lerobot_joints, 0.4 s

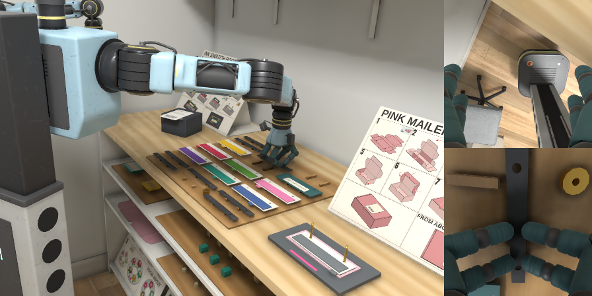R joints 84 60 -105 74 92 -70 38, 514 -421 8, 0 0 -100, 91 -42 0, 6, tips 19 -11 109, 19 11 109, -19 11 109, -19 -11 109. L joints 110 60 -94 116 -75 97 -33, 416 222 237, 0 0 -100, 0 -100 0, 112, tips 19 66 131, 19 -66 131, -19 -66 131, -19 66 131. Torso joints 672. Base. Camera -656 -808 538, 83 42 -36, 46 -89 4
{"right_j1.pos": 83.5, "right_j2.pos": 60.2, "right_j3.pos": -104.8, "right_j4.pos": 73.9, "right_j5.pos": 92.4, "right_j6.pos": -69.5, "right_j7.pos": 38.3, "right_grip.pos": 5, "right_thumb_x.pos": 18.6, "right_thumb_y.pos": -11.1, "right_thumb_z.pos": 108.9, "right_index_x.pos": 18.6, "right_index_y.pos": 11.0, "right_index_z.pos": 109.0, "right_middle_x.pos": -18.6, "right_middle_y.pos": 10.9, "right_middle_z.pos": 109.1, "right_ring_x.pos": -18.6, "right_ring_y.pos": -11.1, "right_ring_z.pos": 109.1, "left_j1.pos": 109.6, "left_j2.pos": 59.7, "left_j3.pos": -94.1, "left_j4.pos": 115.6, "left_j5.pos": -75.5, "left_j6.pos": 97.3, "left_j7.pos": -33.5, "left_grip.pos": 100, "left_thumb_x.pos": 18.6, "left_thumb_y.pos": 66.1, "left_thumb_z.pos": 131.0, "left_index_x.pos": 18.6, "left_index_y.pos": -66.1, "left_index_z.pos": 131.0, "left_middle_x.pos": -18.6, "left_middle_y.pos": -66.1, "left_middle_z.pos": 131.0, "left_ring_x.pos": -18.6, "left_ring_y.pos": 66.1, "left_ring_z.pos": 131.0, "t1.pos": 671.8, "forward.pos": 0.0, "left.pos": 0.0, "turn_left.pos": 0.0}

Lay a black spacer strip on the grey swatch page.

{"right_j1.pos": 85.5, "right_j2.pos": 61.5, "right_j3.pos": -103.9, "right_j4.pos": 75.9, "right_j5.pos": 92.1, "right_j6.pos": -72.3, "right_j7.pos": 38.9, "right_grip.pos": 0, "right_thumb_x.pos": 18.6, "right_thumb_y.pos": -8.7, "right_thumb_z.pos": 107.2, "right_index_x.pos": 18.6, "right_index_y.pos": 7.1, "right_index_z.pos": 106.2, "right_middle_x.pos": -18.6, "right_middle_y.pos": 6.0, "right_middle_z.pos": 106.3, "right_ring_x.pos": -18.6, "right_ring_y.pos": -6.8, "right_ring_z.pos": 106.3, "left_j1.pos": 109.6, "left_j2.pos": 59.7, "left_j3.pos": -94.1, "left_j4.pos": 115.6, "left_j5.pos": -75.5, "left_j6.pos": 97.3, "left_j7.pos": -33.5, "left_grip.pos": 100, "left_thumb_x.pos": 18.6, "left_thumb_y.pos": 66.1, "left_thumb_z.pos": 131.0, "left_index_x.pos": 18.6, "left_index_y.pos": -66.1, "left_index_z.pos": 131.0, "left_middle_x.pos": -18.6, "left_middle_y.pos": -66.1, "left_middle_z.pos": 131.0, "left_ring_x.pos": -18.6, "left_ring_y.pos": 66.1, "left_ring_z.pos": 131.0, "t1.pos": 671.8, "forward.pos": 0.0, "left.pos": 0.2, "turn_left.pos": 0.0}
